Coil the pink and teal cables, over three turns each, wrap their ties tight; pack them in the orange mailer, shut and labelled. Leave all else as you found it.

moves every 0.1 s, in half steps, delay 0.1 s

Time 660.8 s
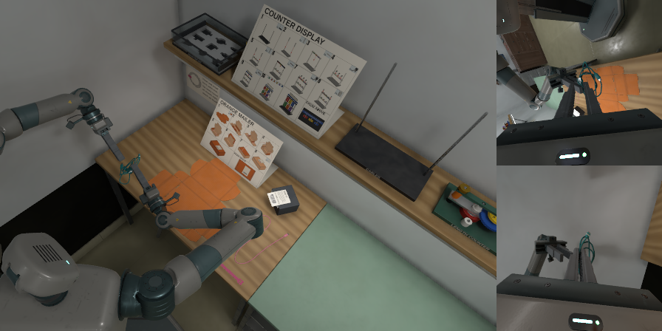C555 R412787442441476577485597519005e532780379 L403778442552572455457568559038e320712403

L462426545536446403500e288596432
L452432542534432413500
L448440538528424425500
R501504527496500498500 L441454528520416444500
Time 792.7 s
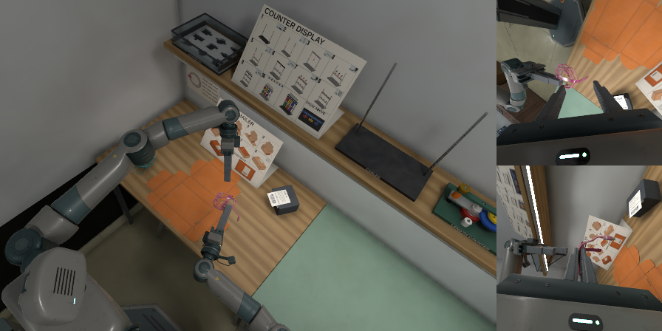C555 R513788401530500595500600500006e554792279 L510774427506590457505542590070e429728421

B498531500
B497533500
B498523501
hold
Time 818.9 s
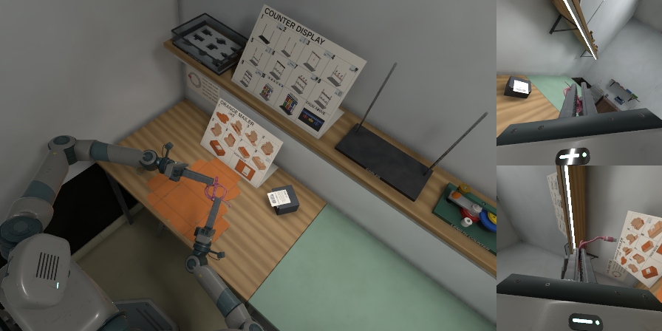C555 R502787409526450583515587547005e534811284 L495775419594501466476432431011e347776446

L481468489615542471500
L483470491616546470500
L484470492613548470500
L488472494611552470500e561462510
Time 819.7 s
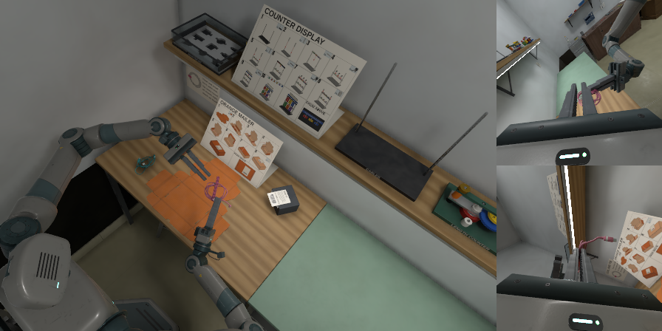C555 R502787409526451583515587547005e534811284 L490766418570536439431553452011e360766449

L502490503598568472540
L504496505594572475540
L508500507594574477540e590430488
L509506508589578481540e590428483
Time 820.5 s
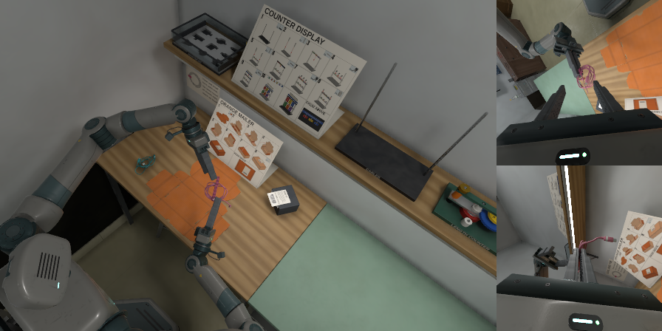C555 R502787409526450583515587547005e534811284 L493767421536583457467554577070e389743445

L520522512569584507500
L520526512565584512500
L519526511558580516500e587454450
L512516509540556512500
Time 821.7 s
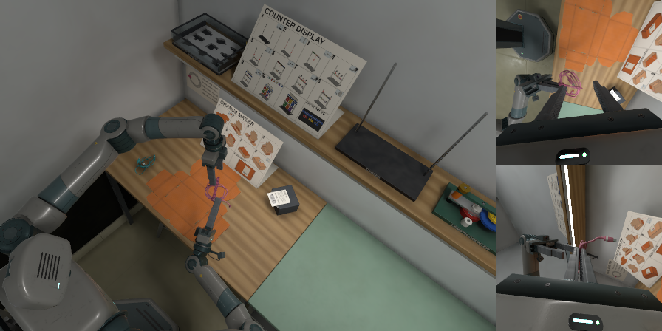C555 R502787409526450583515587547005e534810284 L499773425509599491529506595070e411730434

L498522494
L500544490
L501560489
L501556492
L501550492
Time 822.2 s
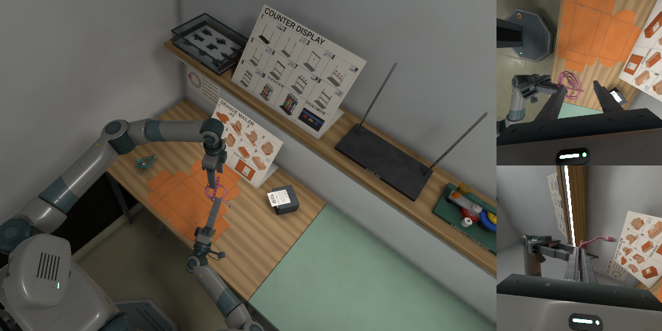C555 R502787409526450583515587547005e534810284 L499779424509599491529506595070e411734434

L501546494
L501544494
L501540494
L501538494
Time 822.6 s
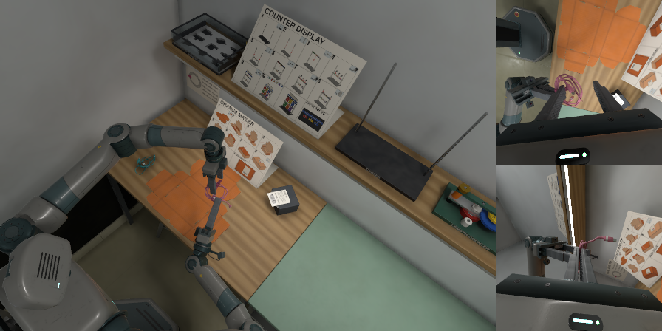C555 R502787409526450583515587547005e534810284 L500787423509599491529506595070e411739435

L502536496e500518500
L500536497
L500532500
L500526500
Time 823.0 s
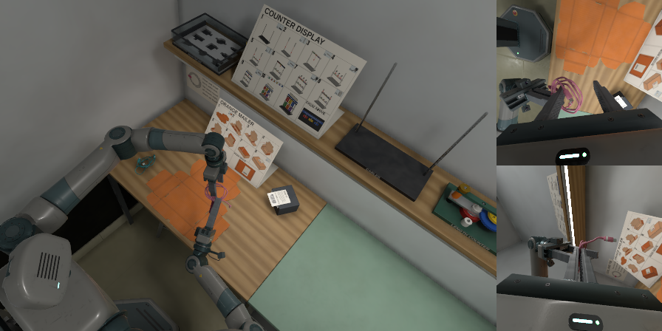C555 R502787409526450583515587547005e534810284 L500794422509599491529506595070e411742435

L501516502
L500508500
hold
hold
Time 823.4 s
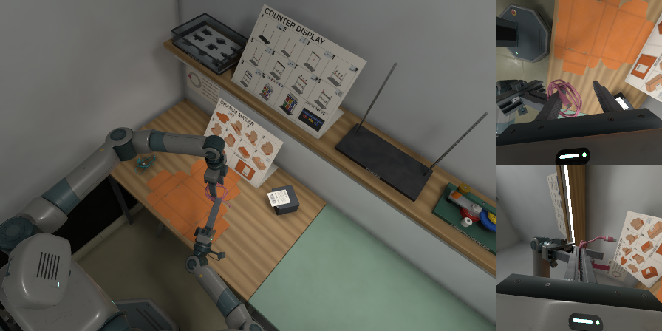C555 R502787409526451583515587547005e534810284 L501798423509599491529506595070e411745435

hold
hold
hold
L496484501
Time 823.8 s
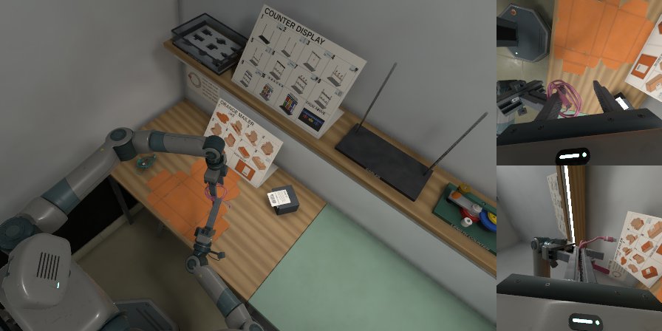C555 R502787409526450583515587547005e534810284 L501798422509599491530506595070e411745435

L494468502
L492450503
L491440502
L491432505
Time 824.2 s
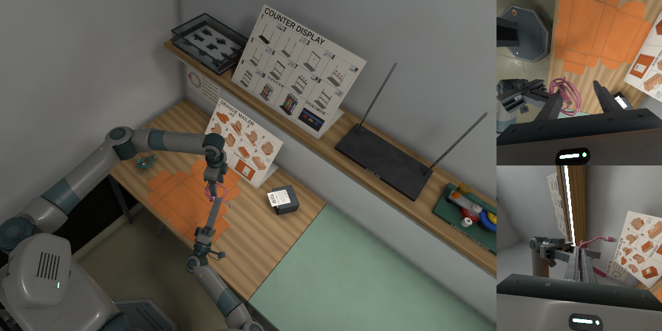C555 R502787409526450583515587547005e534810284 L500794423509599491529506595070e411743435

L491428505
L491422505
L490422510502500496490
L487432535506500472500e442476527
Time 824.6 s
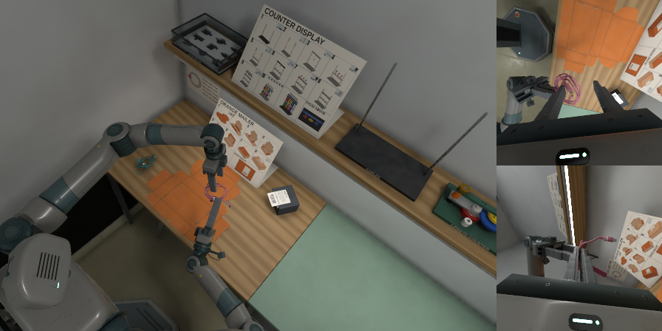C555 R502787409526450583515587547005e534810284 L499782424509599491529506595070e411736435

L485448565511502446483
L483472579512504425500
L485494578512506417500
L489526564509510414500
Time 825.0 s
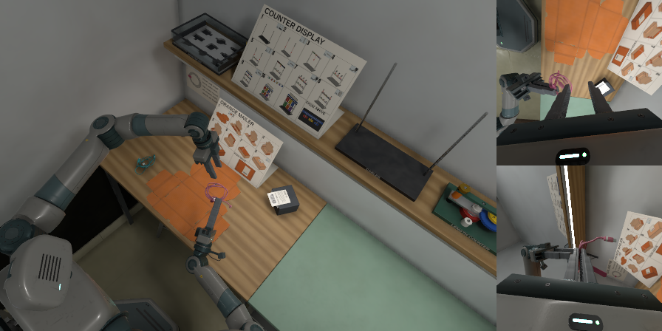C555 R503787408526450583515587547005e534811284 L498773432533594496530493595045e395736443

L495552549506512414495
L498572530502516415500
L497576510500518419500
L496572495499520427500
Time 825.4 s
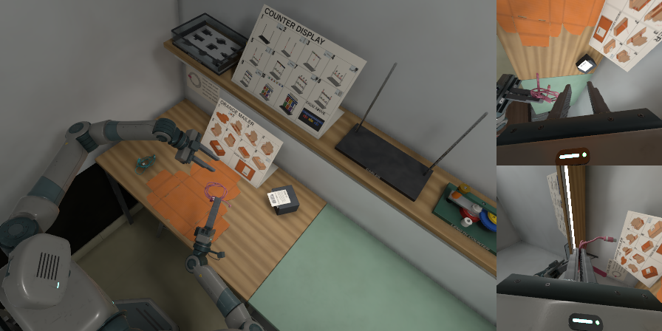C555 R502787409526451583515587547005e534811284 L497780442574567496528475593040e366760449

L495564486496520437500
L495558481497518444496
L495556474492518448500
L495556464486518450500
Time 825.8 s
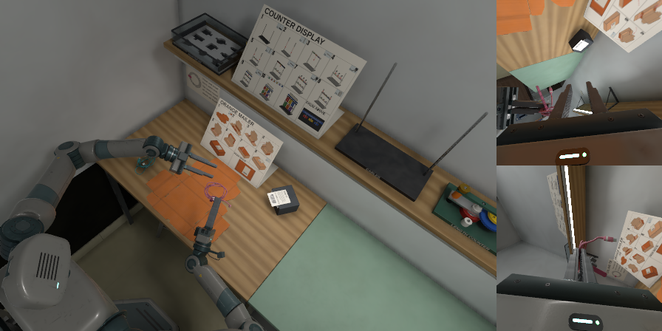C555 R502787409526451583515587547005e534811284 L496792441593533484527465590036e350785444

L491552449482518454500
L488546426477518457500
L488536413476516466500
L491520433483512478500
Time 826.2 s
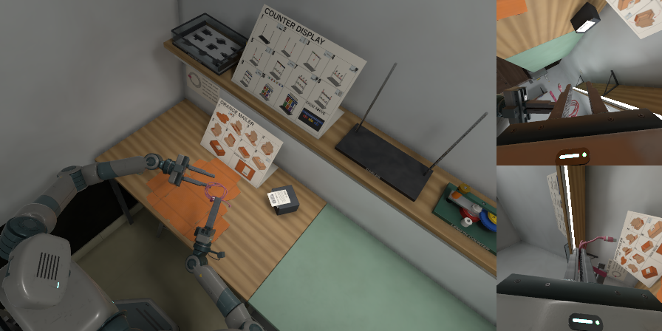C555 R502787409526451583515587547005e534811284 L495801434596505472528467590036e349811430

L496506465
hold
hold
hold
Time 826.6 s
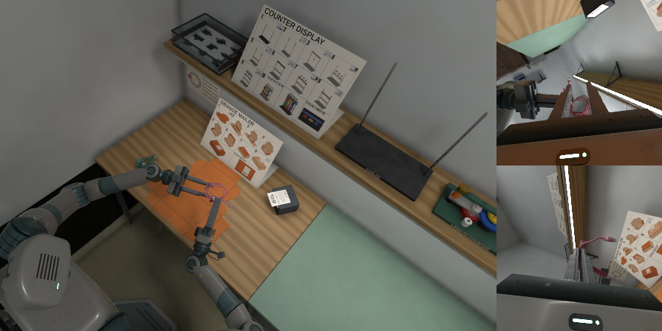C555 R502787409526450583515587547005e534811284 L494804425594493468529471591036e350822421

hold
hold
L501498494
hold
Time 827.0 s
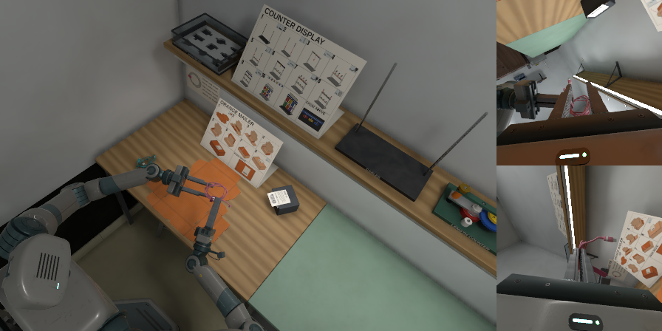C555 R502787409526450583515587547005e534811284 L494804425594493467529471591036e350822421

hold
L500498497
hold
hold
L495496481495496516497e475450540
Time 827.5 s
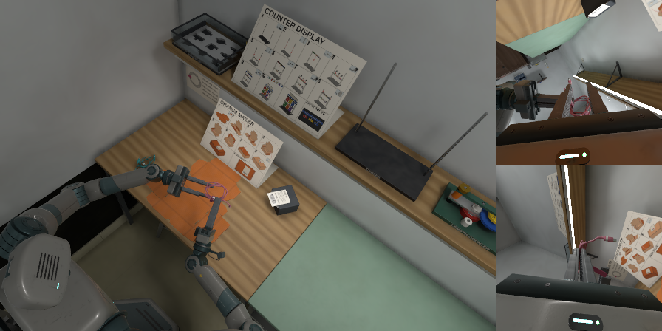C555 R502787409526450583515587547005e534811284 L494804425594493467529471591036e351822421

L487496464490494533500
L481494456489492541500
L479496460490492539500
L481496466492494532500
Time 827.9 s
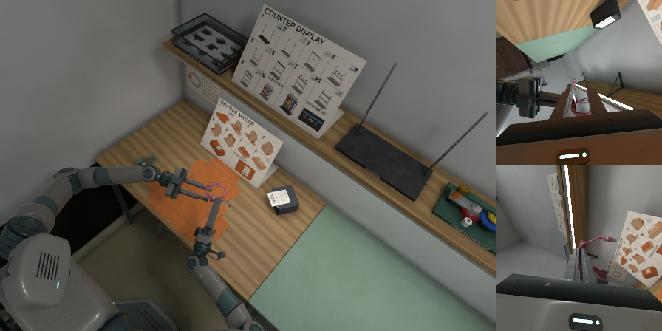C555 R502787409526450583515587547005e534811284 L493804420595508471530481593033e345809431

L483496468491496530500
L488498471491496525495
L503500478494496518500e517452522
L518504481497498510492
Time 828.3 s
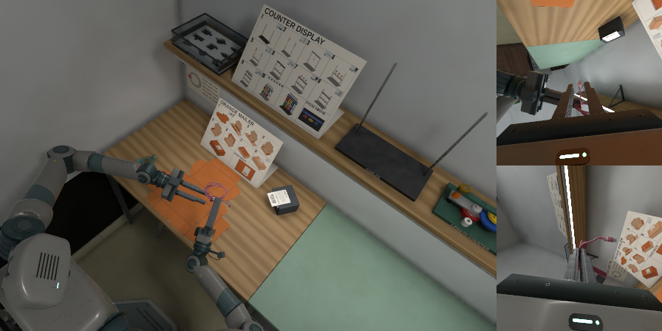C555 R502787409526450583515587547005e534811284 L490803415594522473529490595028e342787442

L529506485
L530506487500500500492
L523504490500500500500
L514502492500500500488
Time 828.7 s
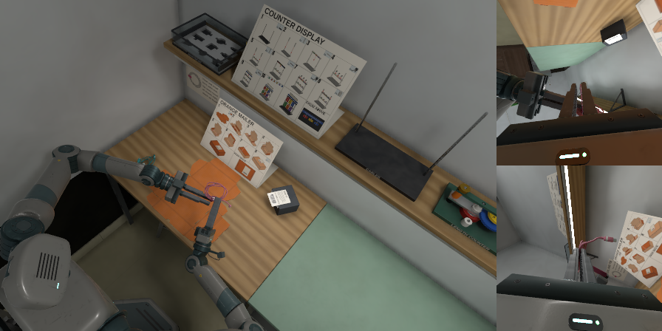C555 R502787409526451583515587547005e534811284 L495805413593524474529492595012e347786443

hold
hold
L500498497
hold
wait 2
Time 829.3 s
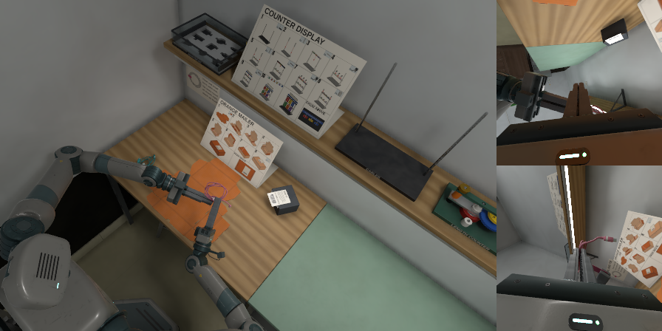C555 R502787409526450583515587547005e534811284 L496805413593524473529492595001e349787443

L503500488487500493500e504512495
L506500478470500488500e504542482
L505500468450500488500
L502494460437498491500
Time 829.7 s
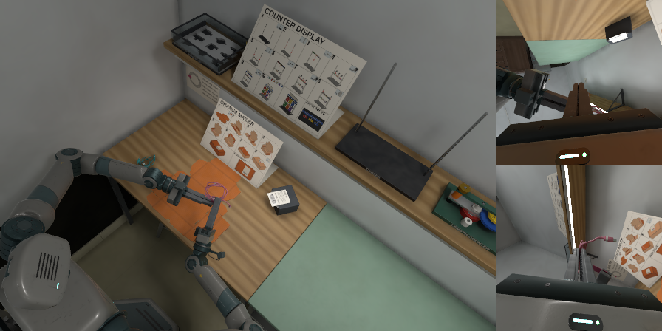C555 R502787409526450583515587547005e534810284 L497806411594518471529501596001e349790442

L497488451424496501500
L492482448415494508500
L488474449411496516500
L487468451410498522500
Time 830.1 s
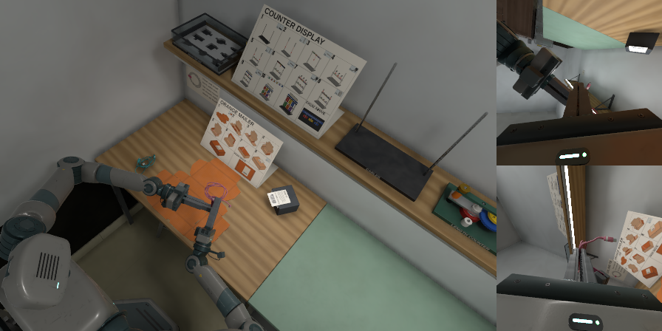C555 R502787409526450583515587547005e534811284 L496804403595505469526543586001e349798438

L488462456411502526500
L489456460411502526500
L491454466414502526500
L492454473423502522500
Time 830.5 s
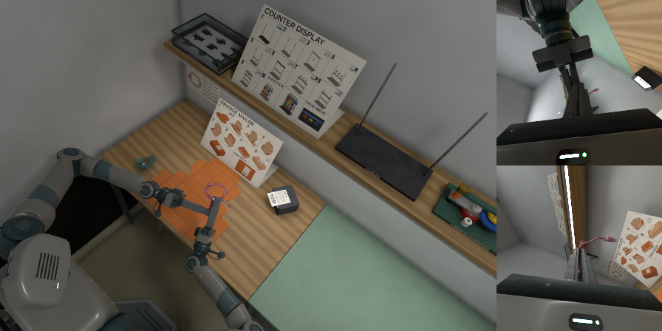C555 R502787409526450583515587547005e534811284 L494798397594502467516584551001e349789442

L495468484448502515500
L495484491473502508500
hold
hold
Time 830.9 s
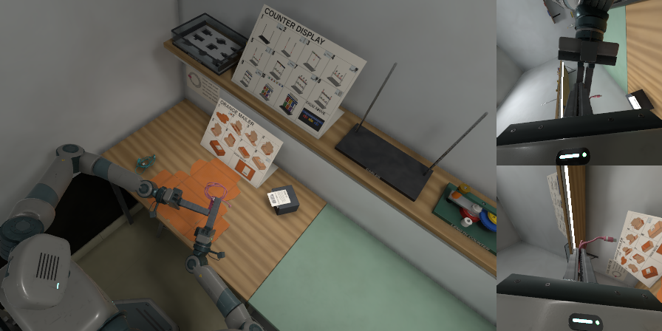C555 R502787409526450583515587547005e534811284 L494793394594501466508597524001e350785444

hold
L498494494494500502500
L495492491485500504500
L496486488475500507500
L495484486473500508500
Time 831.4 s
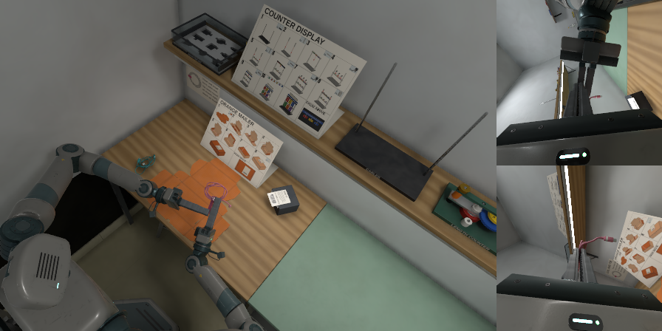C555 R502787409526450583515587547005e534811284 L493792394594501466507598521001e350785444

L497486490479500506500
hold
hold
hold
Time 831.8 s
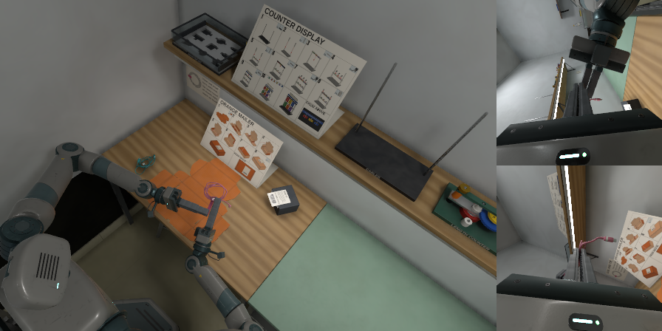C555 R502787408526450583515587547005e534811284 L493791393594500466503600508001e350784444

hold
L500476497459500512500
L502454503418498526500
L506438511386496536500e510462513
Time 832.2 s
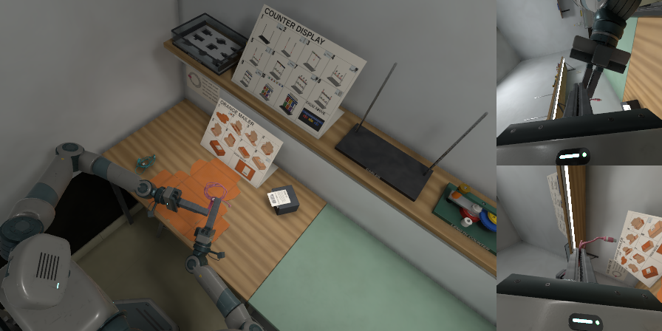C555 R502787409526450583515587547005e534811284 L493790393594499466502600503001e350784444

L509438521375496539500e509450515
L513446530374496540500e508454514
L514452537374498540500e509458511
L516464543374498540500e506472508
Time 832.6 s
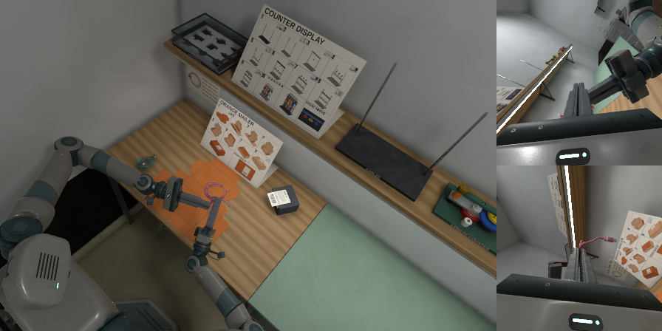C555 R502786409526450583515587547005e534810284 L495780397595499470481576438001e351776447

L516472546373500538500e504486505
L515482549371500537500e504504499
L515492552371500537500
L515502549376500536500
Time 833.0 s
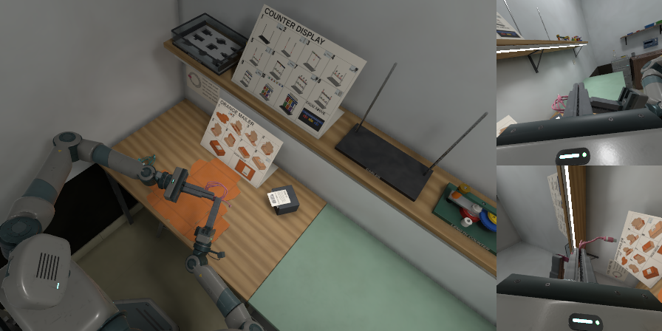C555 R502786409526450583515587548005e534811285 L498776405596500470471507405001e351771448

L514510545382500534500
L511514537395500528500e505538491
R498502497500500500500 L508516529412498523500e505536491
L505512519441498515500e504528492
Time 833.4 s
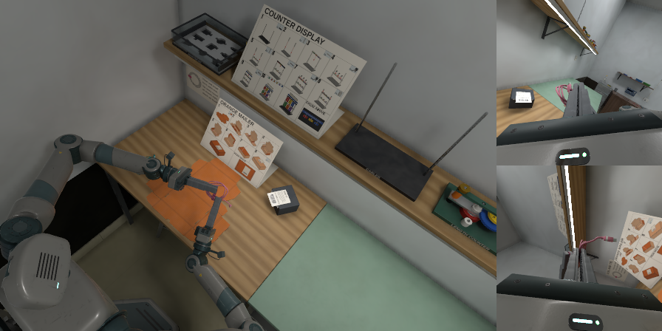C555 R503786409527450582515587547005e534810285 L500778413595500470476437426001e352775447

L502504509471498508500e504518495
hold
hold
hold
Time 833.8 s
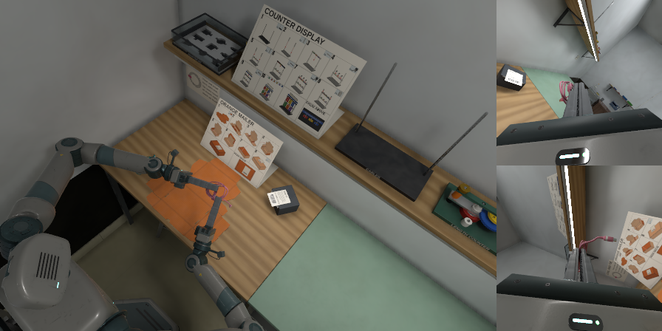C555 R503786409527450582515587547005e534811285 L501780415595500470482419445001e352778446

L500496503502498499500
hold
L500498503496498501500
L501502504487498503500
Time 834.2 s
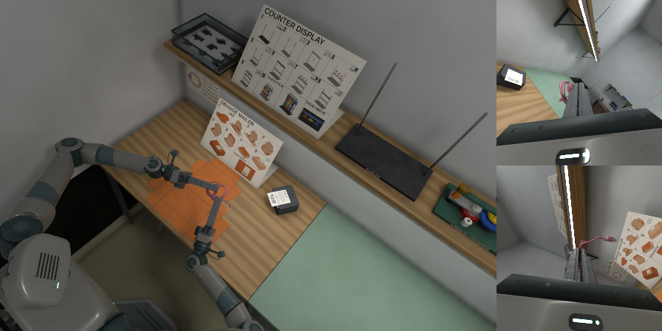C555 R503786409527450582515587547005e534811285 L501780415595500470482418445001e352778446

L502504506479498506500
L501506507477498506500
L501506507477498506500
L501508507478498504500
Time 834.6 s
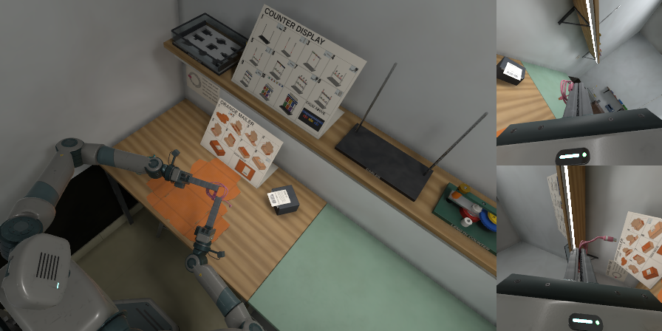C555 R503786409527450582515587547005e534811285 L501780416595500470485413454001e352779446

L502508506481498505500
L502508506485498504500
L501508504
L501508504
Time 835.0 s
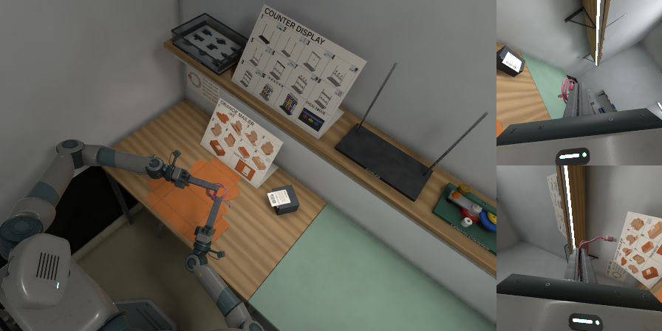C555 R503786409527451583515587547005e534811285 L501782417595499470488407465001e352780445

hold
hold
L500502500
hold
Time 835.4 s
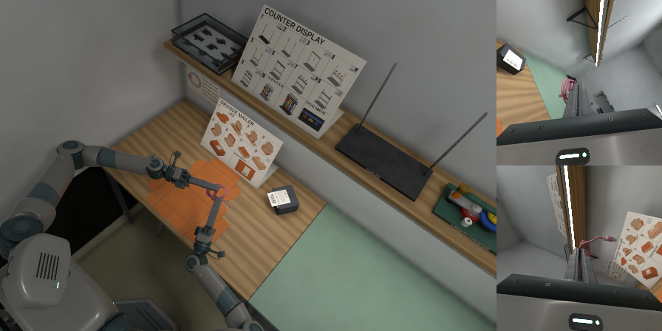C555 R503786409527451583515587547005e534811285 L501783417595499470489406467001e352781445

L500500500
hold
hold
L499496498504498499511
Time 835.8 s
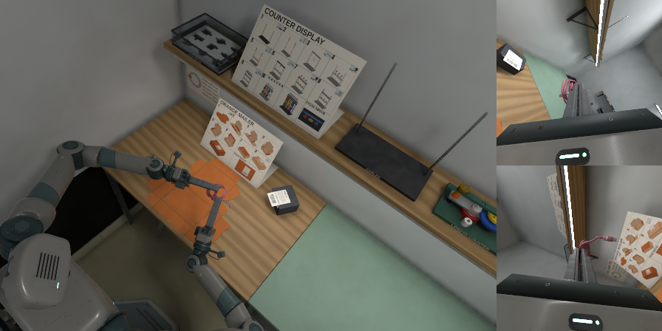C555 R503787409527451583515587547005e534811285 L501783417595499470489406467001e352782445

L498494497506498498500
L494490492515500496500
L488488491521500494500
L479484493531500491500
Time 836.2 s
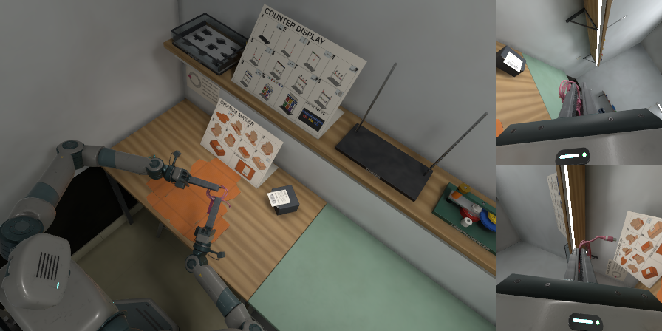C555 R502787409527451583515587547005e534811285 L501783417596499471488407464012e352781445

L471482495535500490500
L468480497540500489500
L469476496544502488500
L474472492569516482500
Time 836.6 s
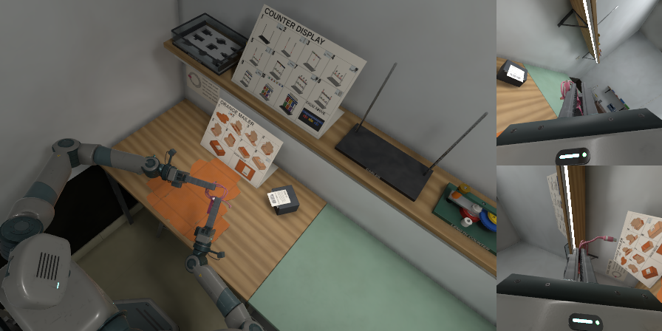C555 R502787409527450583515587547005e534811285 L497780416596499471483417447012e348779446

L477466490597530475500
L480466490619542471500e519478508
L481466492625548468500
L484466492627552467500
